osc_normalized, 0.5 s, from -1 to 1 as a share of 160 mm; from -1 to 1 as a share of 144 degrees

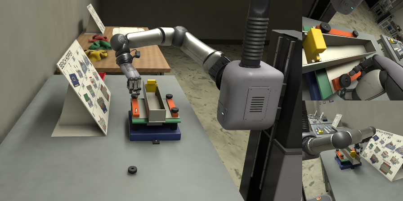R 417 -169 118, 0 -1 -100, -45 89 -1, 20, tips 13 17 105, 12 62 105, 5 37 62, -9 34 55. Base. Camera 475 885 522, -11 -92 -38, -99 10 4

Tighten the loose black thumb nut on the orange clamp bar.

[-0.008, -0.001, -0.026, 0.001, -0.001, 0.133, 0.49, 0.000, 0.000, 0.000, 0.000, 0.000, 0.000, 0.000, 0.000, 0.000, 0.000, 0.000, 0.000, 0.000, 0.000, 0.000]
